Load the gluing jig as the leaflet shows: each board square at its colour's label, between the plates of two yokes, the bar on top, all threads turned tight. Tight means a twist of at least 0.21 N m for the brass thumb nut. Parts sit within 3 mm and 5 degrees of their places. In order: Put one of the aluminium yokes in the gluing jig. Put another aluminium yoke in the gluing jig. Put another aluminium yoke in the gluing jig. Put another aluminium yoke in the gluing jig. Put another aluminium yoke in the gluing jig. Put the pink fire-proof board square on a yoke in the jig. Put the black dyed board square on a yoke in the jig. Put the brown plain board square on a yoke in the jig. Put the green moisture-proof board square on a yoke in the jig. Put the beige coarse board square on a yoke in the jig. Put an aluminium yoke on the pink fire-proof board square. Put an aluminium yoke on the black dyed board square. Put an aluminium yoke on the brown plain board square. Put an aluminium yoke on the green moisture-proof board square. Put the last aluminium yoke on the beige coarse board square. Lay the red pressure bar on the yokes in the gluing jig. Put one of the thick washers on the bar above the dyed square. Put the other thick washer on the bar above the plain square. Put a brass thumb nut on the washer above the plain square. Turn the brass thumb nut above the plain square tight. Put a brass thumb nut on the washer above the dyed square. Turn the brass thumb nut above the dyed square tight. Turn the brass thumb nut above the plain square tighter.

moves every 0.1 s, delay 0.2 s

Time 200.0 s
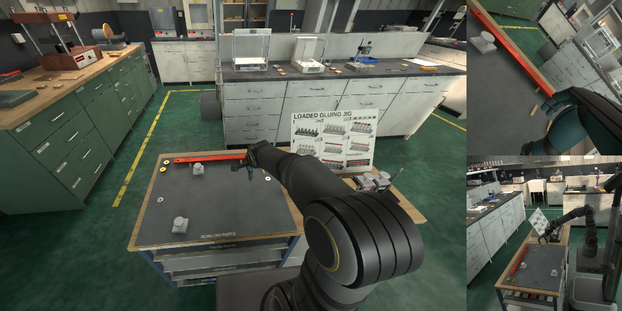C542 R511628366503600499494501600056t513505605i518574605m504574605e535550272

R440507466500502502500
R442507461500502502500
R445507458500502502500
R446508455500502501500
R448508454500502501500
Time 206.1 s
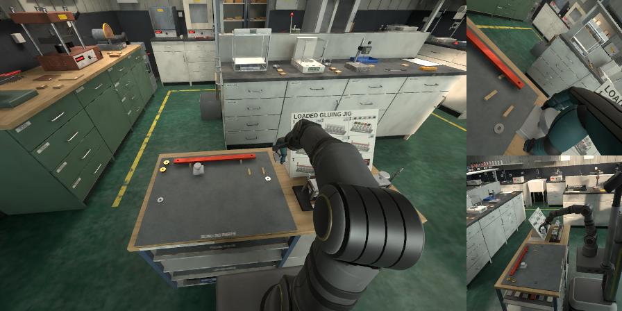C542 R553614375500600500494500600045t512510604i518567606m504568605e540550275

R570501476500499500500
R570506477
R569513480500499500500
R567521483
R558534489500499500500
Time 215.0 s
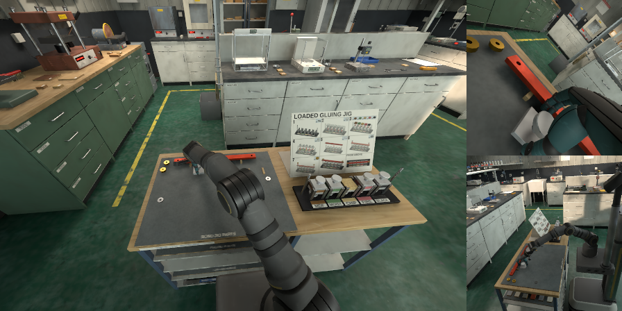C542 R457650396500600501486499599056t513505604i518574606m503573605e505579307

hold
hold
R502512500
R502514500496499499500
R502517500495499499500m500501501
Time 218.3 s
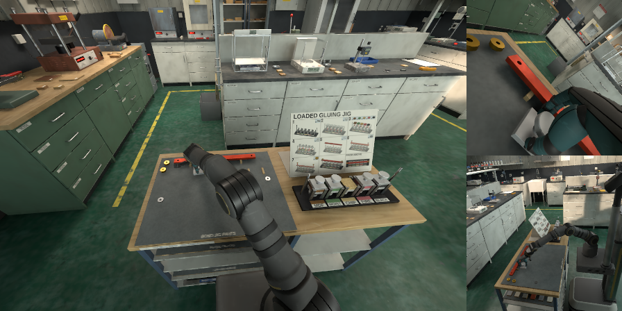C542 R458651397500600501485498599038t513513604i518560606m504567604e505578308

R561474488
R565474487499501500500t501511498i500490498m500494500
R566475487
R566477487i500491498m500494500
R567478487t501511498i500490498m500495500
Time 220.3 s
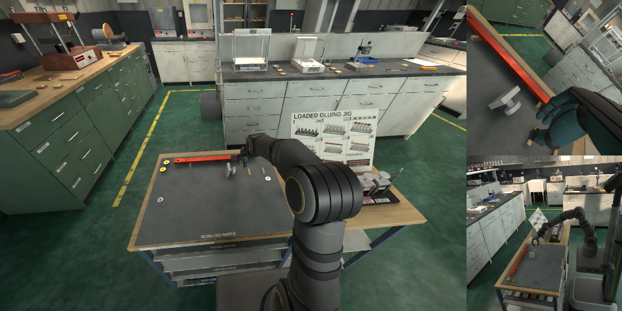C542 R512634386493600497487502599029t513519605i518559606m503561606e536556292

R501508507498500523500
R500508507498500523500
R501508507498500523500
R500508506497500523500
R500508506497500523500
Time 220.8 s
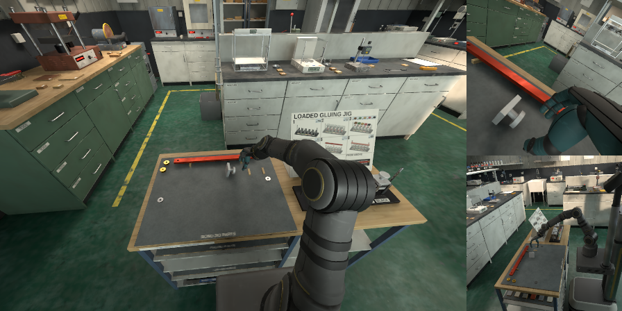C542 R511638389463593494486501599045t512511605i518568605m503568606e549561298

R500509506498500523500
R500510506498500523500
R500511506498500523500
R499512507498500521500
R499514507498500517500
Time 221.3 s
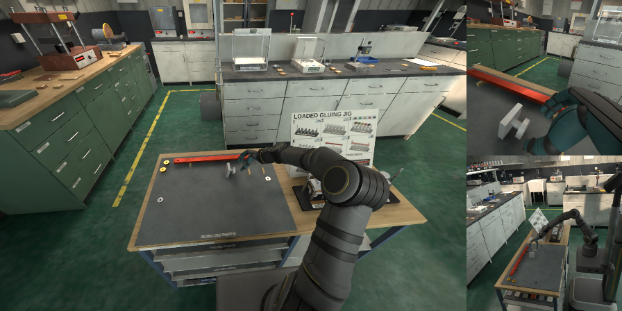C542 R510641391435576490486500599045t512510605i518568605m503568606e563571304

R499512506499501511500
hold
R500503501
R500501500500500501500
hold
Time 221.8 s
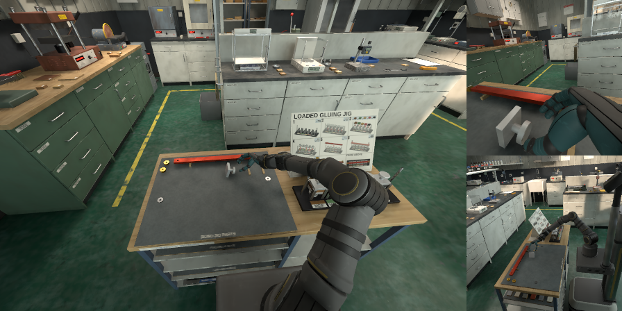C542 R509645393422562489486500599045t512510605i518568605m503568606e570579307

hold
R494503499
R489507497
R485510496499500500500
R485511497
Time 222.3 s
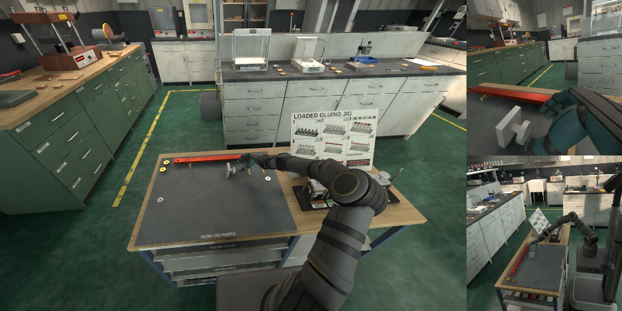C542 R508646393422561489486500599045t512510605i518568605m503568606e570580308

R486510498
R488510498
R491507499
hold
hold
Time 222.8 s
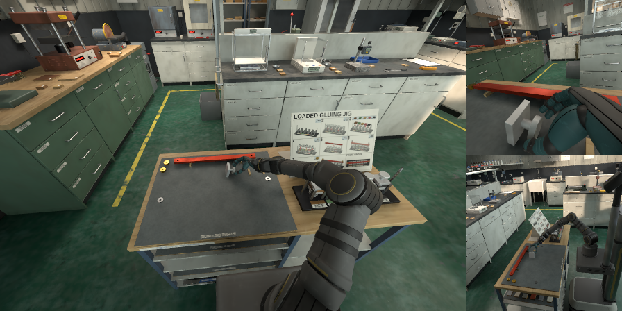C542 R502650392422561489486500599045t512510605i518568605m503568606e570583310

hold
hold
Rt500507500i500495500m500495500
hold
Ri500495500m500494500
Rt500505500i500495500m500494500
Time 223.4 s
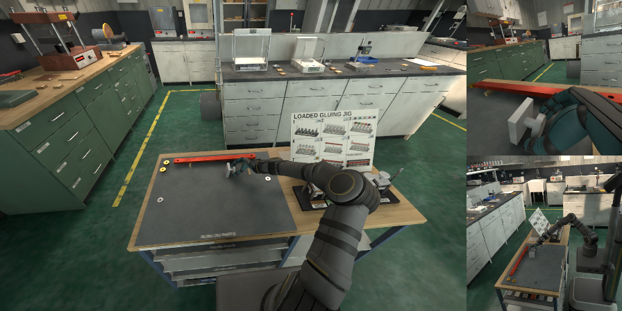C542 R502650392422561489486500599037t513515605i518565605m503565606e570583310

Rt500505500i500495500m500494500
Rt500500499i499500500m500499499
Rt501507499i500497500m500498499
Rt501513497i500494499m500496498
Rt501518496i500490498m500494498
Rt501516496
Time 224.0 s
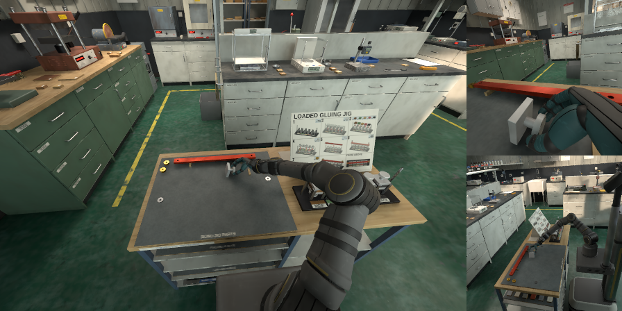C542 R502650392422561489486500599032t513517605i518562605m503562605e570583310

R500499500500500499500t501517496i499489497m501493498
R500497500501500498500t501514497i499491498
R500496500501500495500t500510498i499496499m501494499
R500494500501500492500i500501500m500492498
R499494500501500488500
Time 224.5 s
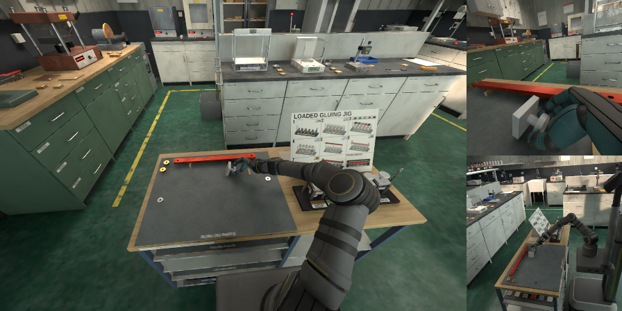C542 R502650392423562489486500599026t513520604i518555604m503562605e569582310

R498493499502500484500
R497493499503500481500i500499500m501492498
R497491499503500478500t499511497i500498500m501491498
R497490500503500475500t499513497i500496500
R496489500503500473500t499514496i499495499m501490497
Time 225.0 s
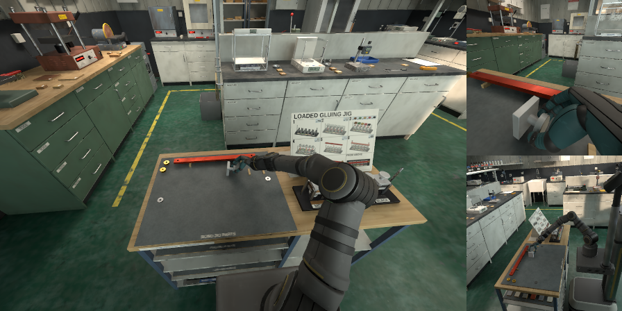C542 R501649392436577491486500599027t513520604i518557604m502562605e558572307

R495489500504500471500
R494489499504500469500t500515496i499495499m501488497
R494490499505500468500i500496499
R493491499505500467500
R493493499505500467500
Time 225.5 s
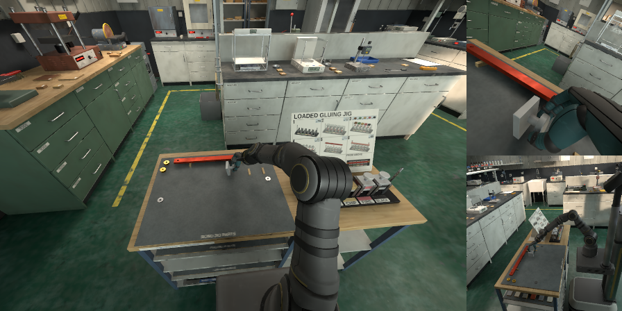C542 R501646392471595495486501599025t513521604i517555604m503562606e534562302

R492495500505500466500
R492497499505500466500
R492499500505500466500
R493500499505500466500
R493502500504500467500
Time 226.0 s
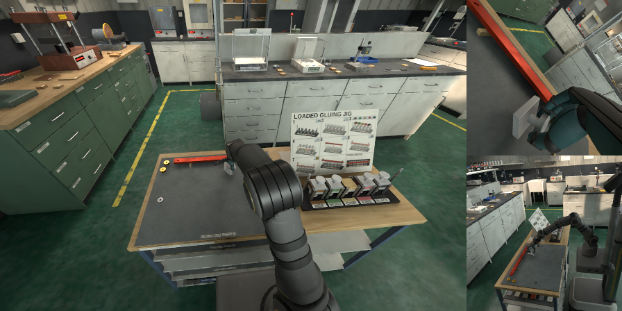C542 R499644391516599501486501599025t513521604i518555604m503562606e512564296

R493504499504500469500
R493505499504500471500
R494506499504500474500
R495506499504500476500
R496507500503500480500
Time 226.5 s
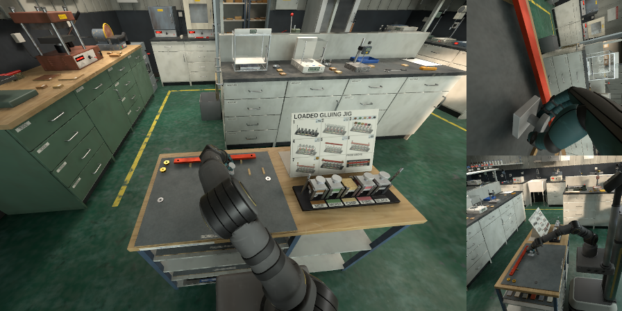C542 R497644391556582507487501599025t513521604i518555604m503562606e495575292

R497506500502500483500
R498505500502500487500
R499505500501500490500t498515496i499498500
R500504500501500494500
hold
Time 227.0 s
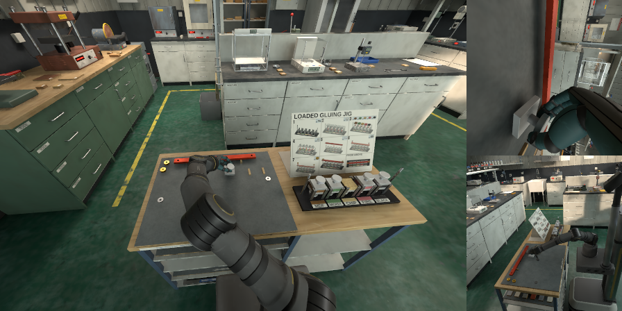C542 R496646391576565509487500599025t513521604i518555604m503562606e488584292

hold
hold
Rt500511497m501490497
Rt500504499i500499500m501497499
R501500500t500499500i500501500m500501500
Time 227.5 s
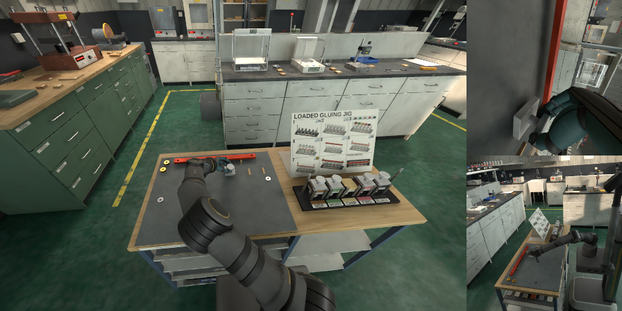C542 R496647391578562510487500599025t511521604i517555605m503563606e487585292

Rt500499500i500502500m500501500
Rt500498500i500502500m500502500
Rt500498500i500503500m500502500
Rt500494500i500508500m500505499
Rt501492500i500512500m500506499
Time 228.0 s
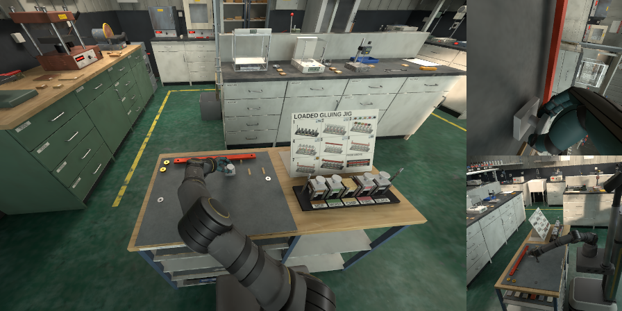C542 R496647391578562510487500599031t511518604i518558605m503565606e487585292

Ri500513500m501503499
Ri500510500m501500500
hold
Ri500499500
R500499500i500496500
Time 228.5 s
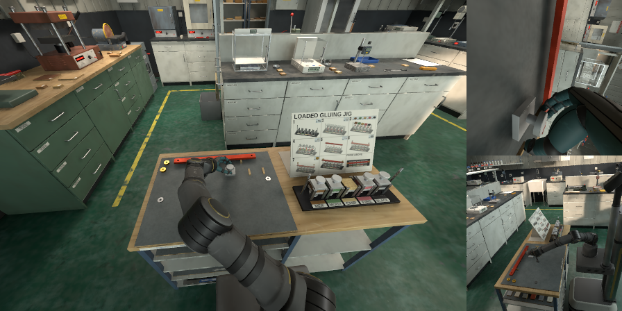C542 R496647391578562510487500599048t512511604i518573605m503569605e487585292

R494494499
R488489498
R482485497
R482485497
R487489498
Ri500499500
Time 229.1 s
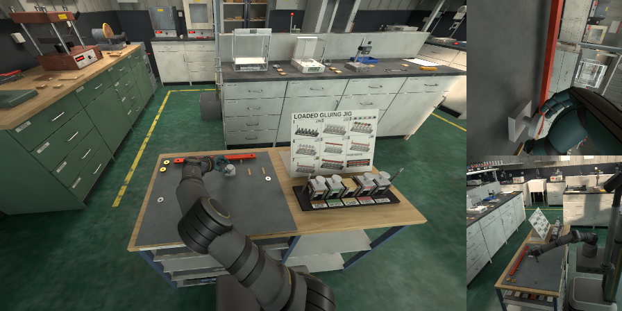C542 R492644391578562510487500599046t512510604i518569605m504569605e487584292

R499497500
hold
hold
R504497502499500505500t501495500i500505500m500505499
R507494503499501511500m500505499
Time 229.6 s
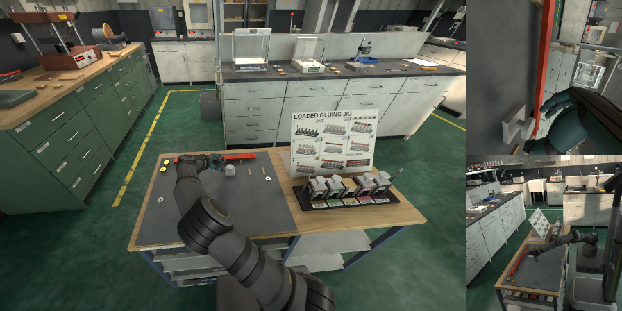C542 R489642390578562510487500599046t512510604i518569605m504569605e487584292

R509493503498502518500m500504500
R509493503498502522500
R508494503497502524500
R509495503497502525500
R509496502497502525500
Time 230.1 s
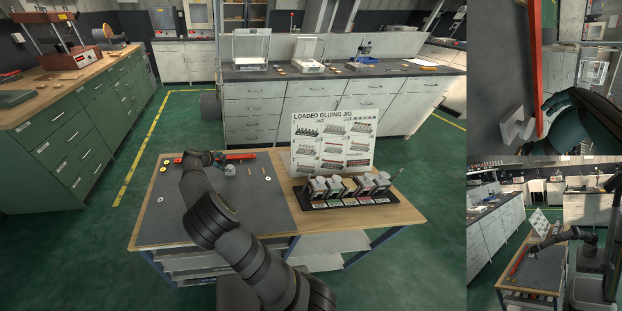C542 R491640391565576507489500599055t513506604i518573605m503574605e493576292

R509496502498502525500
R509496502498502525500
R509497503498502525500
R509498503498502525500
R510499503498503525500
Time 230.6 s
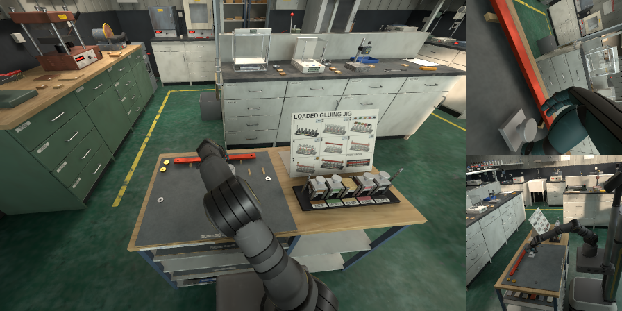C542 R494639392535594503491500600055t513505604i518573605m503574605e504567294

R510500503498502523500
R511500503499502520500
R508500502499501513500
R505500501
hold
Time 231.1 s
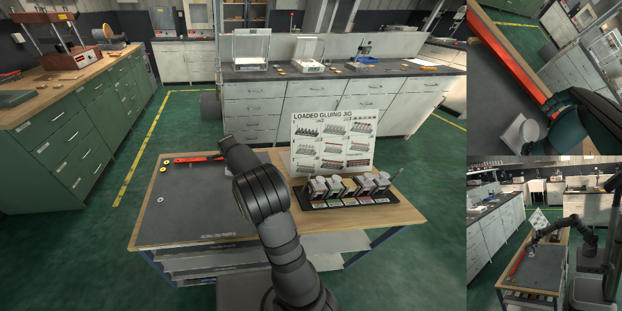C542 R496640393504600500494500600055t513505604i518573605m503574605e516563296

hold
hold
R500510500
R500520500
R500529500
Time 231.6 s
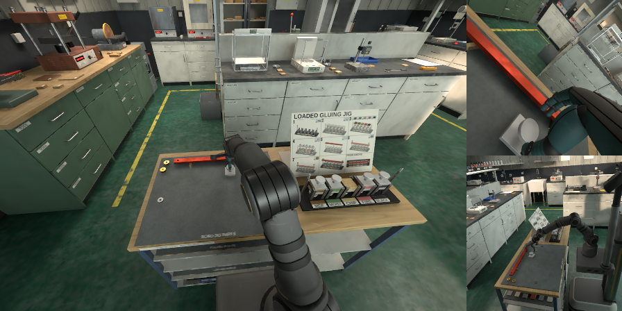C542 R497640393500600500495500600055t513505604i518573605m503574605e517563297

R500530500501501500500
R500527500
R500521499
R501513500
hold
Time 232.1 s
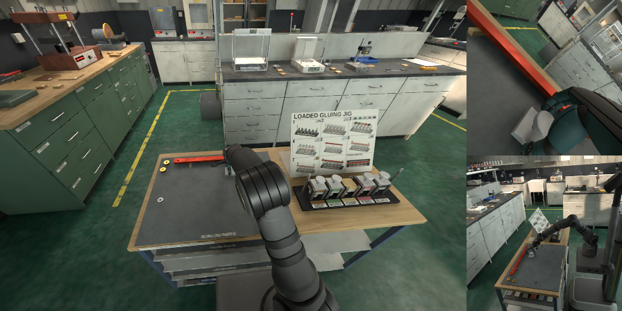C542 R496651393500600500496500600055t513505604i518573605m503574605e514566300

hold
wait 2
Rt500507500i500494500m500495500
hold
Ri500494500m500495500
Rt500500501i500499500m500495500
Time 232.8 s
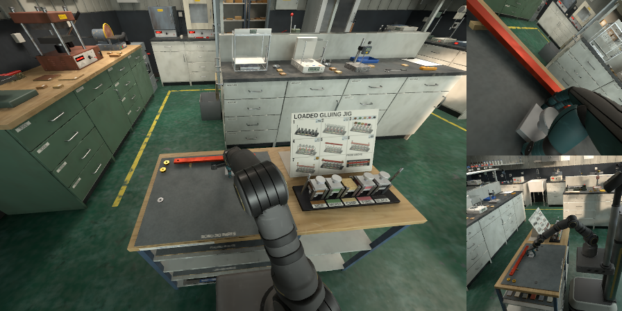C542 R497653393500600500496500600050t513508604i518571605m504571605e514567300

Rt500504500i500497500m500499500
Rt500511499i500494499m500498499
Rt501518497i500490499m500496499
Rt501518498i500490499m500495499
R502495500t501518497i499488499m500493499
R506486499
R517477496
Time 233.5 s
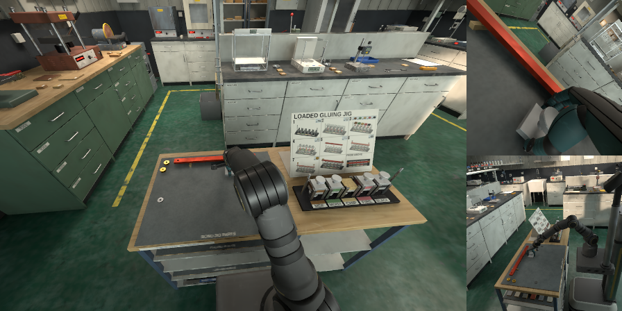C542 R497653393500600500496500600045t513511604i518569605m503569605e514566300

R533471492
R548469489500499500500
R557469487
R561470486
R562472485
